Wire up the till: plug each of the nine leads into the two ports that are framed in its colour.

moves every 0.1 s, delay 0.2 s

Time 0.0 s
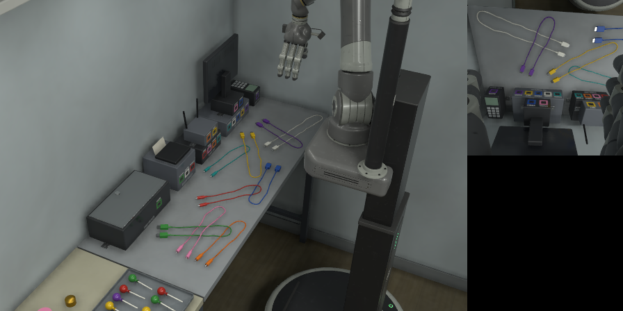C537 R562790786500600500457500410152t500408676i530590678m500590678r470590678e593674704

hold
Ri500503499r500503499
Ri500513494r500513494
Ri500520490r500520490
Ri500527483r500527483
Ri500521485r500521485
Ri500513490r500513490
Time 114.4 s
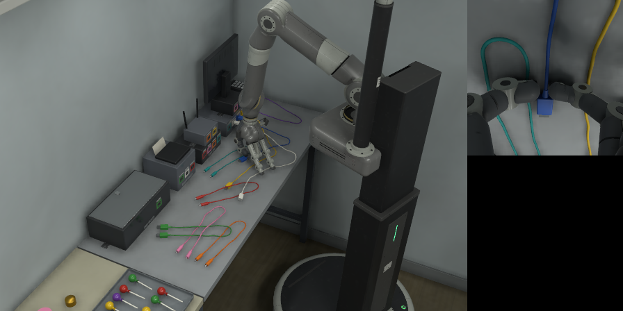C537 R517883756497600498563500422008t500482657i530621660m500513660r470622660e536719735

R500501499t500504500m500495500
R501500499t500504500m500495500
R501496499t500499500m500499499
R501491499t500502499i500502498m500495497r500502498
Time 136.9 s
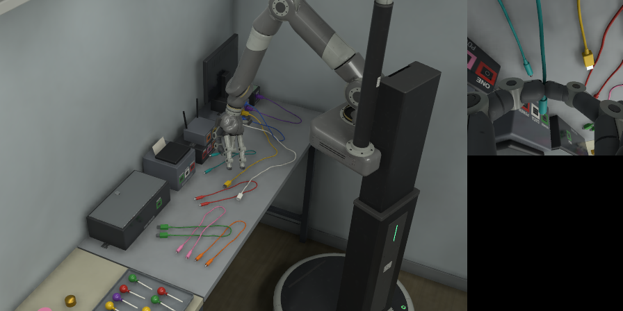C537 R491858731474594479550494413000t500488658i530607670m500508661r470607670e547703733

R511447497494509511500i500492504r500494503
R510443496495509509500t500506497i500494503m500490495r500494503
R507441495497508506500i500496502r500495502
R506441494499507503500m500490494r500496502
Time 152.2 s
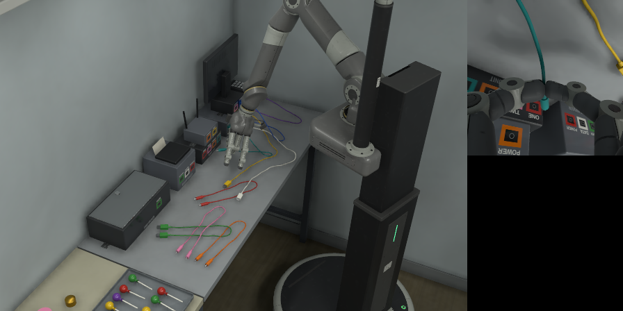C537 R499867747465593492511495401000t500488659i530605671m500508662r470611667e556709751

R512510525503525500500i500496502r500496503
R511515524503525497500r500496502
R510517521502522496500i500498501r500500499
R507515514500515496500
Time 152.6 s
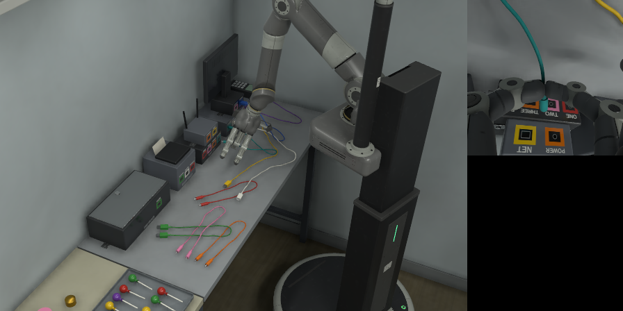C537 R503868758461592506478497403000t500488659i530597675m500508661r470605672e547708739

R504511506500508497500r500498501
R502505502t500505497m500491495r500494503
Rt500504498i500501500m500493496
Ri500505497m500494497r500499500
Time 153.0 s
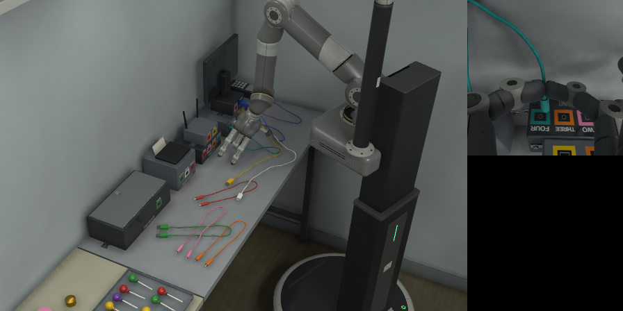C537 R507874765468594516455500411000t500488659i530595676m500508661r470603672e541713735

R500500500i500508496r500504497
Ri500508496r500507496
R499500501500501500500i500507497r500506497
R497500502499501499500i500504498r500505498
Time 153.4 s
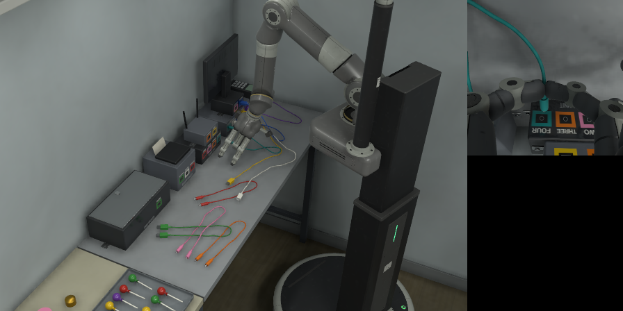C537 R507874765469594516455500411000t500488659i530599674m500508662r470599674e540713735

R495500503499501499500i500503498
R493500504499502498500r500501499
R491501505499503498500
R490501505499502498500
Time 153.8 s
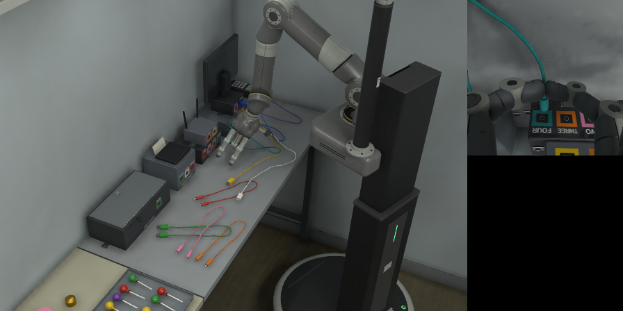C537 R505874765470594516454500411000t500488659i530606671m500508662r470607670e541713736

R491500505499502498500
R492500505
R493500503
R494500503
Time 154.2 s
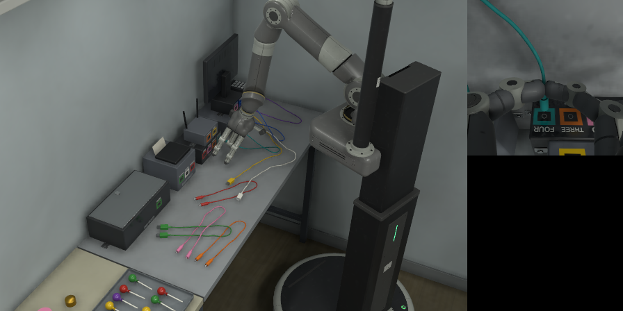C537 R502875768473595515450500413000t500488659i530607670m500508662r470607670e541714738

R496499503
R497499502
hold
R499500500
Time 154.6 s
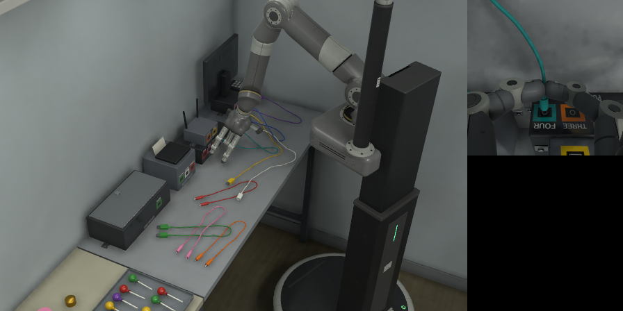C537 R499875769474595515450500413000t500488659i530607670m500508662r470607670e541715739

hold
hold
R501500500
R502500499
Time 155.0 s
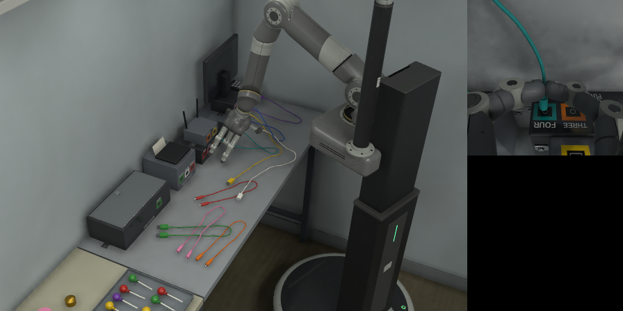C537 R499875769474595515450500413000t500488659i530607670m500508662r470607670e541715739

R503500499
R503500499
R502500499
hold
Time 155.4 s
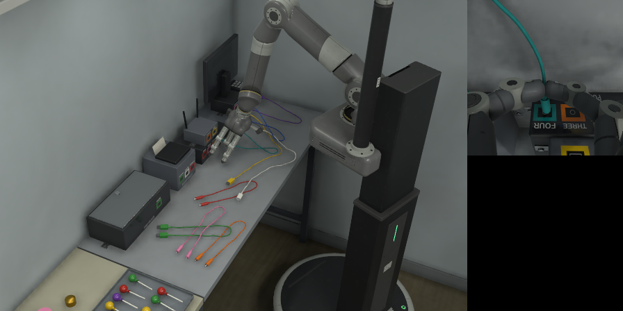C537 R499875769473595515450500413000t500488659i530607670m500508662r470607670e541715739

hold
R503500499
R505500498
R508500496
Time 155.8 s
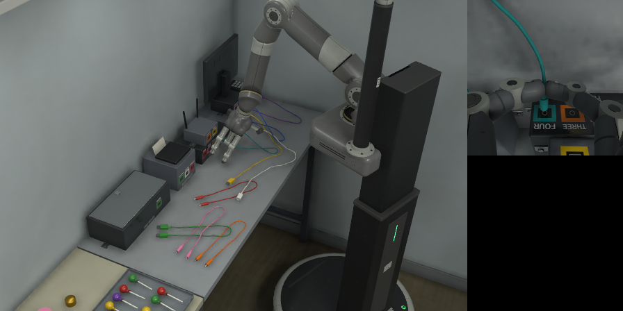C537 R500875769473595515450500413000t500488659i530607670m500508662r470607670e541715738

R510499495
R512500494
R512500494
R510500495
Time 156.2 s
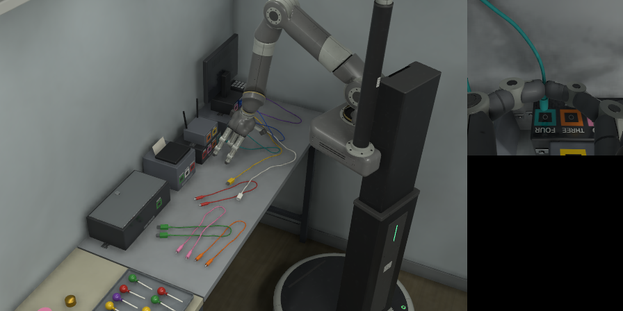C537 R504875767473595515450500413000t500488659i530607670m500508662r470607670e541714737

R506500496
R504501498
hold
hold
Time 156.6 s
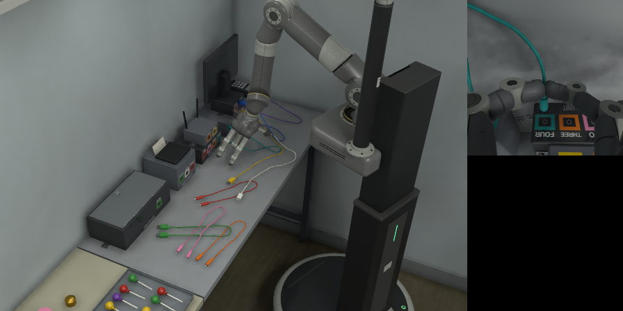C537 R507875765473595515450500413000t500488659i530607670m500508662r470607670e541713736

hold
R498499501
R496499502
R493499503
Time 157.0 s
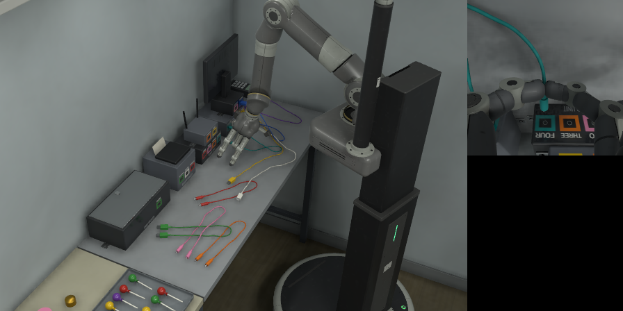C537 R507875765474595515450500413000t500488659i530607670m500508662r470607670e541713736

R492499504499500499500
R491499505
R491499505
R491499504
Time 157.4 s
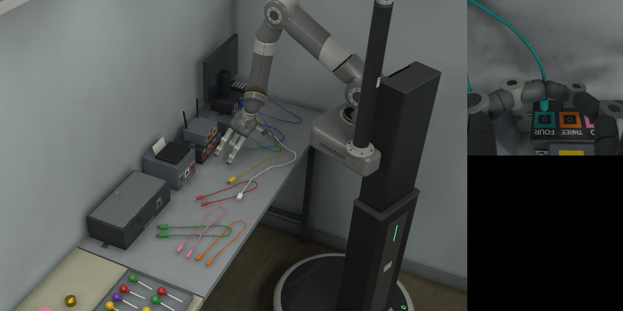C537 R504874766474596515450500413000t500488659i530607670m500508662r470607670e541713737

R491499504
R494500504
R494500503
R495499502
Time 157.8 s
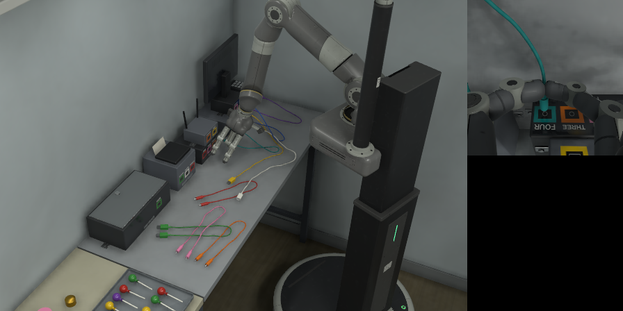C537 R500874768474596515450500413000t500488659i530607670m500508662r470607670e542714739

R496499502
R496500502
R497500502
hold
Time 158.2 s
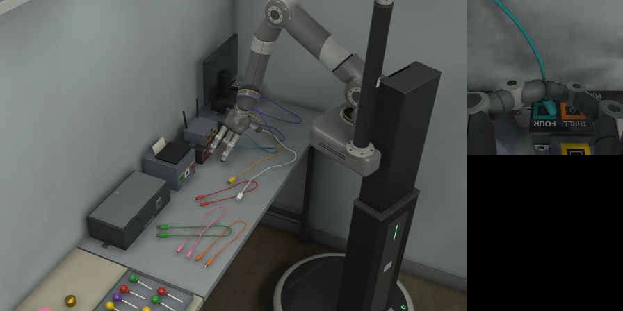C537 R498874769474596514450500413000t500488659i530607670m500508662r470607670e542714740

Ri500499501m500493496
R498499500500499500500i500497502m500492495r500497502
Rt500505497i500494503r500494504
R499500500i500494503m500491495r500492504
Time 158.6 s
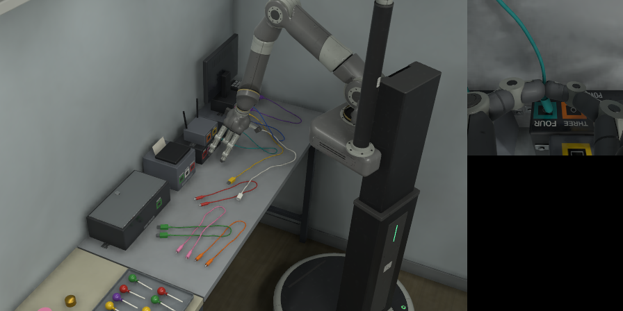C537 R498874769474596514450500413000t500488659i530607670m500508662r470607670e542715740

Rt500504498i500494503m500493496
Ri500501500m500494497r500501500
Ri500504498r500505497
R502499500i500505497r500506497
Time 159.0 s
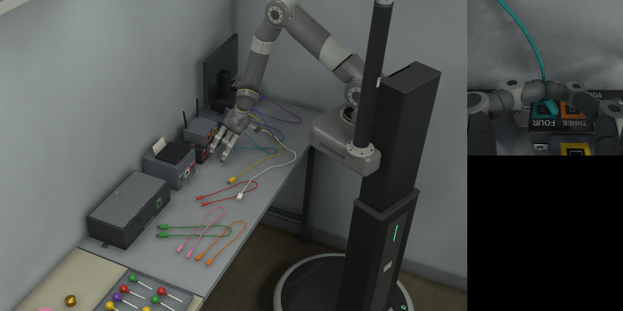C537 R498874769474596514451500413000t500488659i530600674m500508662r470599674e542715740

R504499499i500504498
R503499499i500503498r500503498
Rm500494496r500502499
hold
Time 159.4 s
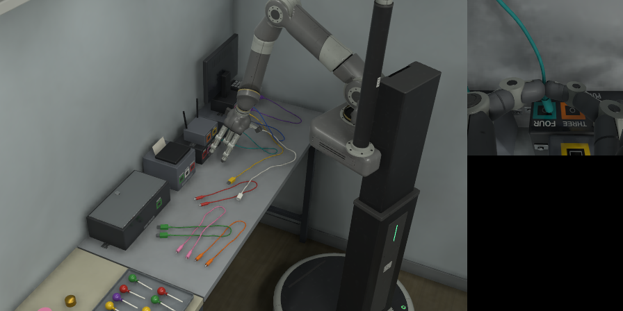C537 R499874769474596514451500413000t500488659i530606671m500508662r470605671e543714740

hold
R500500500
hold
hold
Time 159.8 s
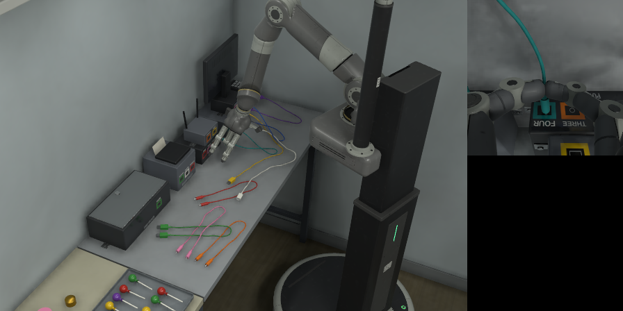C537 R499874769474596514451500413000t500488659i530607670m500508662r470607670e543714740

R502500499
R504500498
R506500498
R508500497
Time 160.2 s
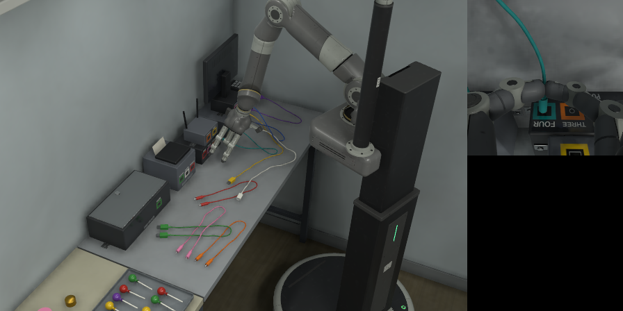C537 R499874769474596514451500413000t500488659i530607670m500508662r470607670e542714740

R509500495
R509500495
R510501495
R510501495
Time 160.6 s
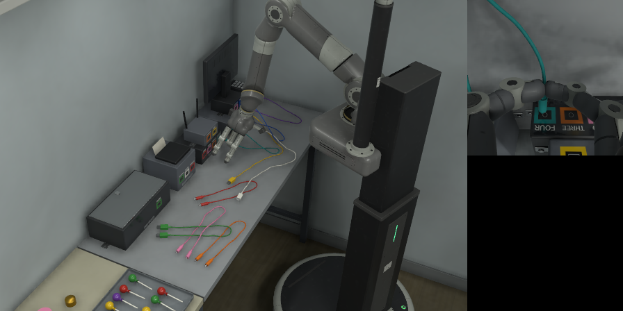C537 R502874767474596514451500413000t500488659i530607670m500508662r470607670e542713739

R508500496
R506500497
hold
hold
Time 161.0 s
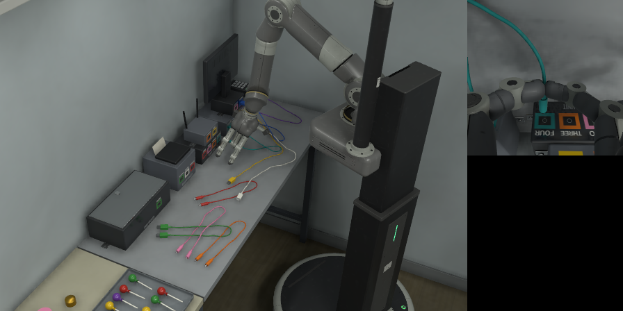C537 R506874765474596514451500413000t500488659i530607670m500508662r470607670e542713737

hold
R498499501500500499500
R495499502499500498500
R492500504498499497500
R490500505498499496500
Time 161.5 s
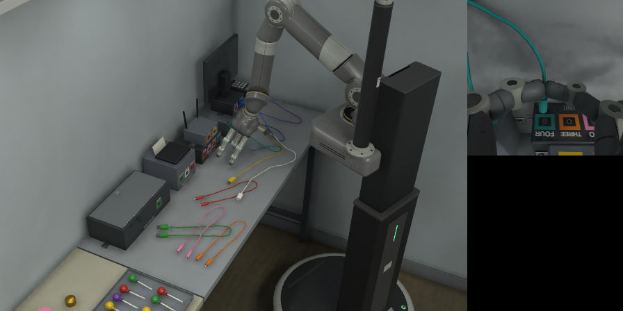C537 R506874765475596514451500413000t500488659i530607670m500508662r470607670e542712737

R489499505498499496500
R490499504498498497500
R492499505499499498500
R493499505499500499500
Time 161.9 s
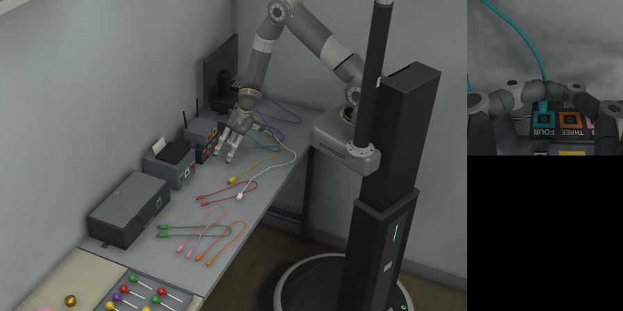C537 R502874767480597511452500412000t500488659i530607670m500508662r470607670e545713742

R493499503
R495500502
R496500502
R497500501
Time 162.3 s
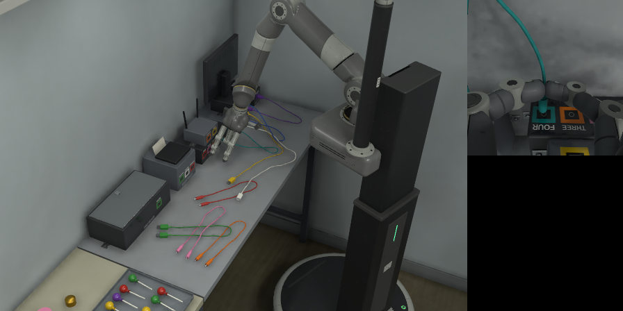C537 R499874769482598510453500412000t500488659i530607670m500508662r470607670e547715746

Rm500493496
Rt500504497i500498501r500498501
Rt500505497i500496503m500492495r500496502
R498500500500499500500i500493504m500491495r500494503
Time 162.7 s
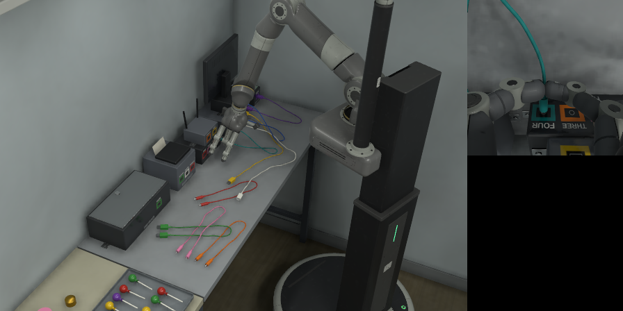C537 R498874769482598509453500412000t500488659i530607670m500508662r470607670e547715747

Rt500506496i500492504m500490494r500493504
Rr500493504
Ri500495502r500494503
R498500501500499499500t500505497m500491495
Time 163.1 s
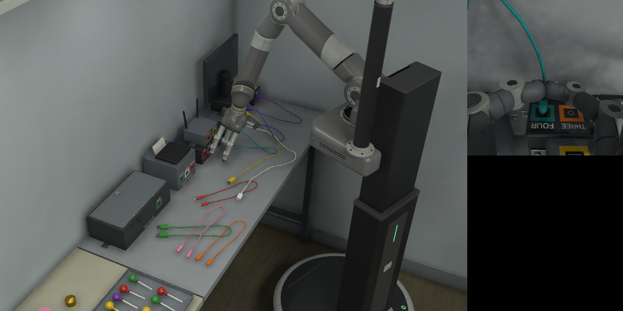C537 R498874769482598509453500412000t500488659i530599674m500508661r470600674e547716747

R498500502499497497500m500492495
R496500502498495496500i500501500m500492496r500501499
R495499503498495496500t500504498i500503499m500493496r500503498
R493498503i500505498r500505498
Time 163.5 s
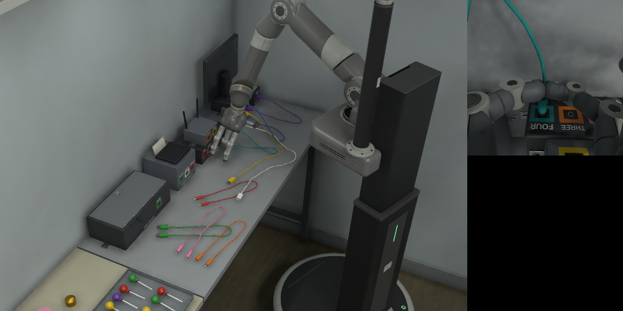C537 R498874769485599508456500410000t500488659i530596676m500508661r470596676e547716748

R492498504i500505497r500506498
R491499503500499500500i500505497r500505498
R491499503i500504498r500503498
Ri500504498r500503498
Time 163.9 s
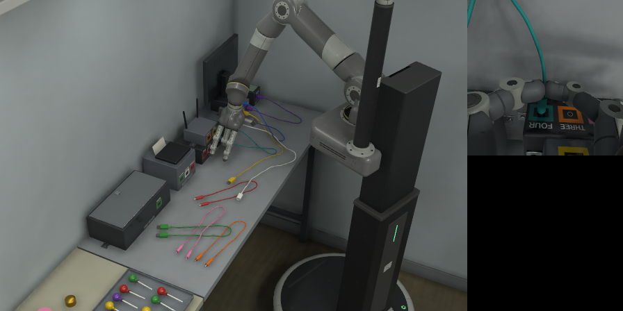C537 R497874770488599506459500409000t500488659i530601673m500508662r470602673e549718751

Rt500503498m500494497r500503498
Ri500502499r500503498
Ri500502499
Ri500502499
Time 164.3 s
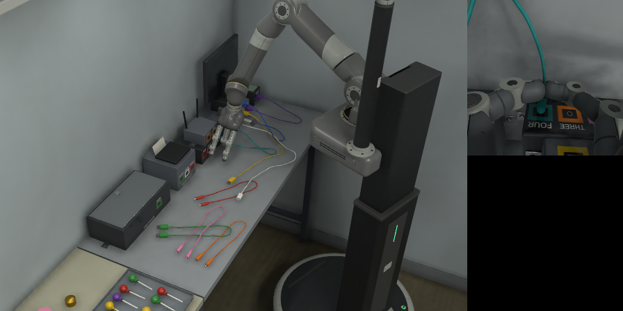C537 R497874770488599505459500409000t500488659i530605671m500508661r470606671e549718752

R495499503r500501499
R496499502500500501500
R497499502498500502500
hold
R497500503501500500500
